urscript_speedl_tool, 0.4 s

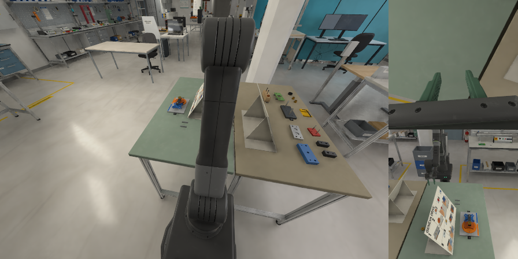R 161 557 558, 0 100 0, 98 0 22, 45. Base. Camera 675, 0 70 71, 100 0 0

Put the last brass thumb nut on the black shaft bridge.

speedl(in_tool([0.164, 0.089, 0.021, -0.02, 0.39, 0.03]), a=5)
rq_move(151)
set_base([0.000, 0.000, 0.000])
